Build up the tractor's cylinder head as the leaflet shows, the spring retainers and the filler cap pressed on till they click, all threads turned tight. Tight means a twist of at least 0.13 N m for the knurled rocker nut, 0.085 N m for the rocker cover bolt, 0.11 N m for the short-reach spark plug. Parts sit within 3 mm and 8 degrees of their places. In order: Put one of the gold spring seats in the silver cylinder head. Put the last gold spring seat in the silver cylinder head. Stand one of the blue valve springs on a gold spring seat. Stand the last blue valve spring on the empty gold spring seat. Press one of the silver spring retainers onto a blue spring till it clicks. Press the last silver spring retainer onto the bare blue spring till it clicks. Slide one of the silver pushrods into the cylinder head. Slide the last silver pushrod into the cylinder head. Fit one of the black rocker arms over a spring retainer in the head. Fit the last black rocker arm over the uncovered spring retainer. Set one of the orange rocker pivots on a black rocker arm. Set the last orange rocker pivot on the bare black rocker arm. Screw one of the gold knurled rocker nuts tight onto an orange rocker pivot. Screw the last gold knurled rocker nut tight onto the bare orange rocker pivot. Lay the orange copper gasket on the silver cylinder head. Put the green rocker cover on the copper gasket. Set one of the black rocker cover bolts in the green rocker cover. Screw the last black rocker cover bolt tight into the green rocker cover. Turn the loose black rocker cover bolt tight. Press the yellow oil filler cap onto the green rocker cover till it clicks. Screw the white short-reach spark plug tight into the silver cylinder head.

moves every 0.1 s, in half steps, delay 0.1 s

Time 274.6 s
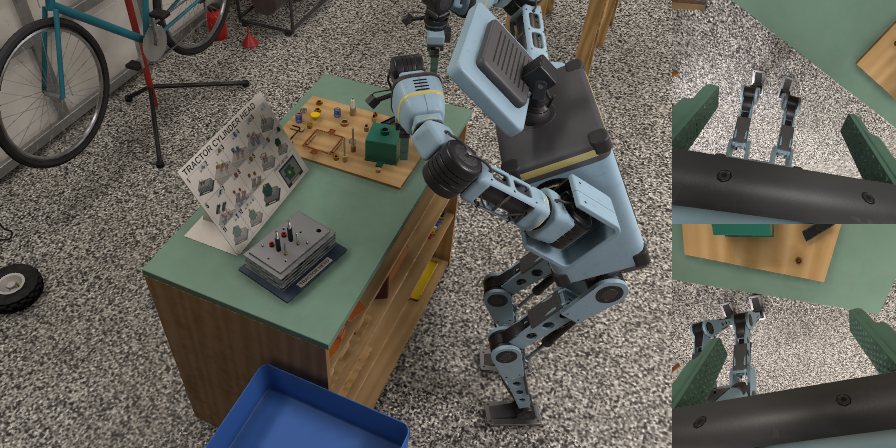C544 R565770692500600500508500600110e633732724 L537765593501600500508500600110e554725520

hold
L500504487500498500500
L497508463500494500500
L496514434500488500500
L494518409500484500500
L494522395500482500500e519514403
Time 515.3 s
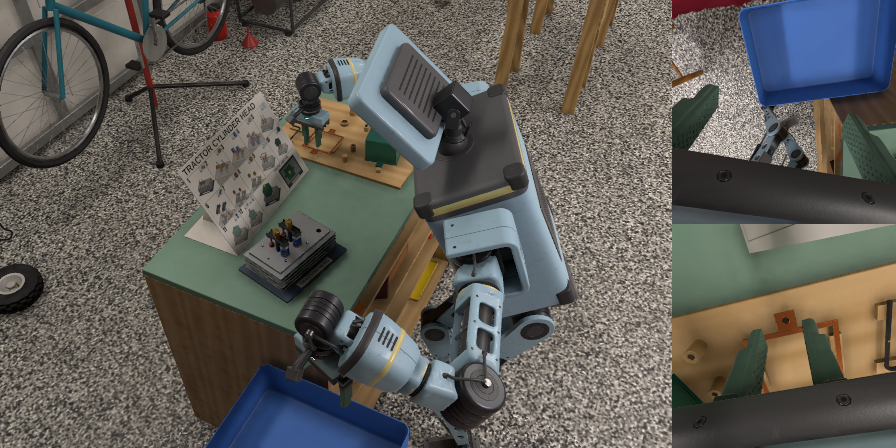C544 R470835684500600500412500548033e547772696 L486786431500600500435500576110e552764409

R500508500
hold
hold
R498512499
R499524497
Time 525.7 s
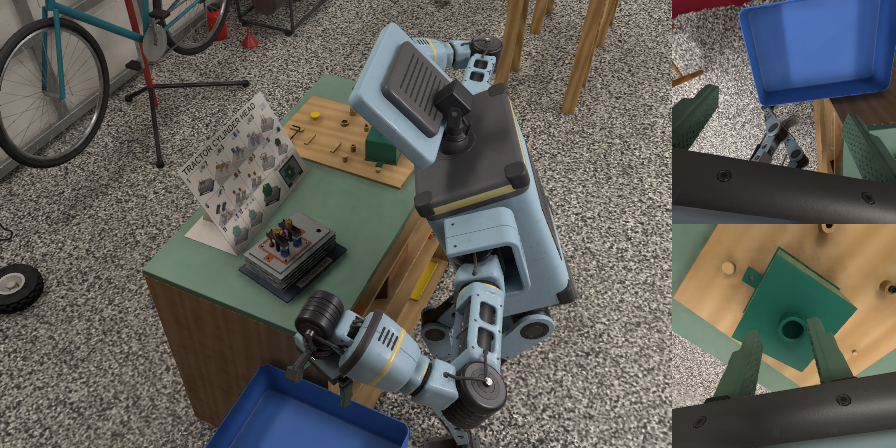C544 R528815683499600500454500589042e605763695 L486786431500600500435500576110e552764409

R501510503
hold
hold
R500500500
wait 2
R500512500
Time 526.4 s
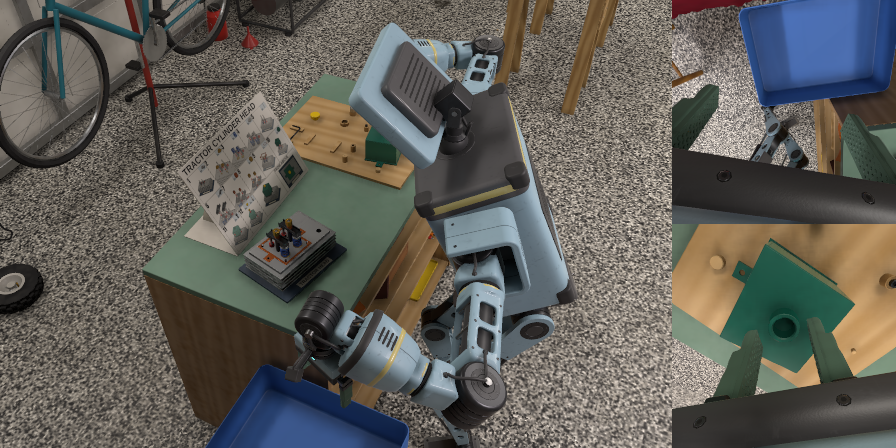C544 R529817684500600500455500589042e605762695 L486786431500600500435500576110e552764409

R500522500500498500500e500506500
R500528500e500508500
R500528500
R500518500
R500506500
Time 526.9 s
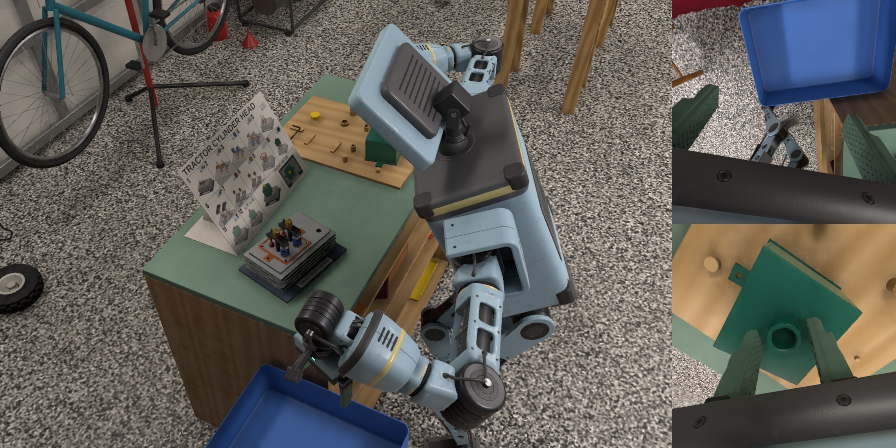C544 R529823684500600500454500589042e605763695 L486786431500600500435500576110e552764409

hold
R500500500500500500477
hold
hold
hold
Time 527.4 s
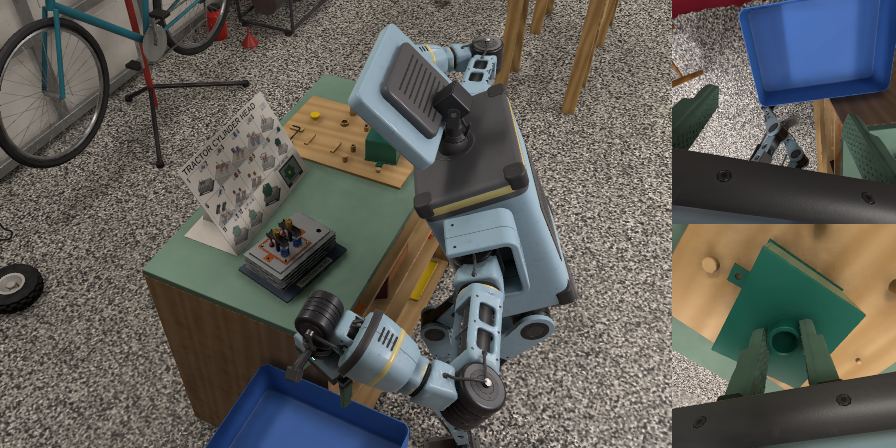C544 R529823684500600500454500589029e605763695 L486786431500600500435500576110e552764409

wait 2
R500478500
R497458496
R487450481500502500500
R475452460500504500500
R461456438500506500500
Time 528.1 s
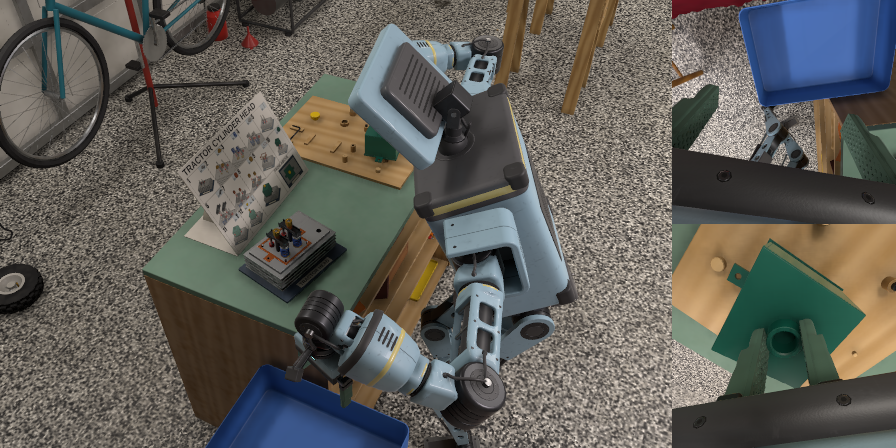C544 R528817682500600500455500589029e604763695 L486786431500600500435500576110e552764409

R451460422499506502500
R445462415499508502500
R445462415500508500500
R446462413500508500500
R444462412500508500500
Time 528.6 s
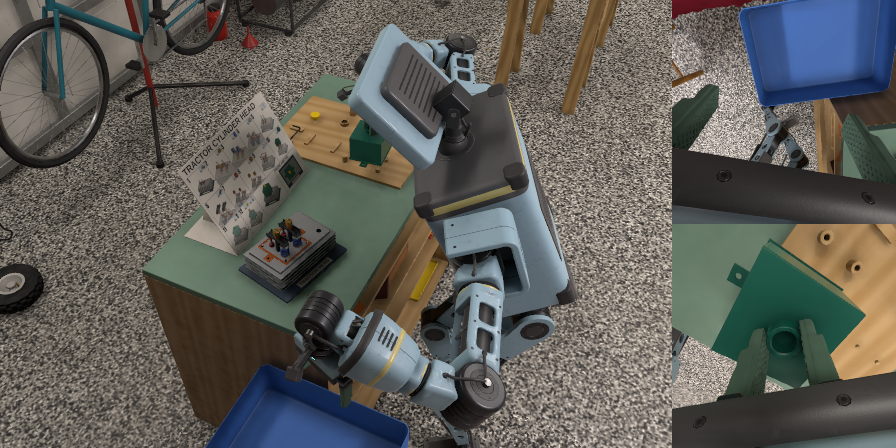C544 R515806662500600500461500592029e581763700 L486786431500600500435500576110e552764409

R444462412500508500500e373494489
R446462413498508499500e378484478
R445462415499508502500
R447464416500508500500
R446460413500508500500
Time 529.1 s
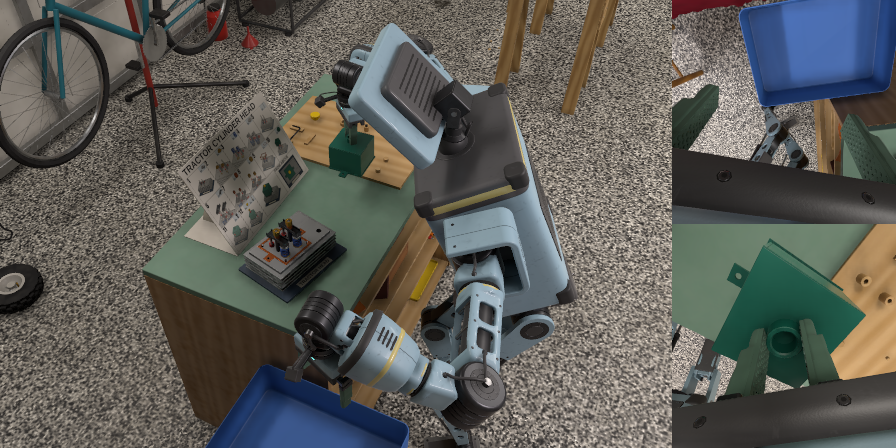C544 R500797639500600500468500595029e548761696 L486786431500600500435501576110e552764409

R446462413500508500500
R446462413499508502500e410464438
R446462413499508502500e422450435
R446460413499510502500e431442430
R446460413500508500500e440442426 Le498498499
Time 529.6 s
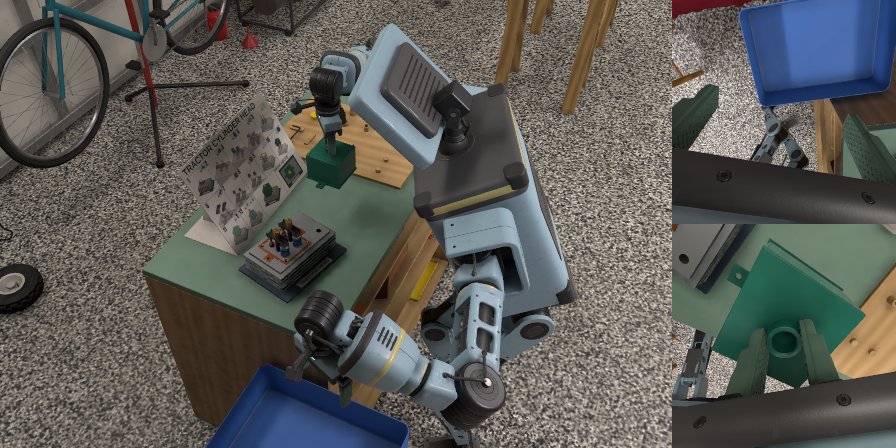C544 R485787616500600500475500597029e521753680 L486786431500600500435500576110e552764409

R446462413499508502500e442454420
R445462415499508502500e448464418
R445462415499508502500e452468414
R448462414500508500500e461462409
R448462414500508500500e473450406
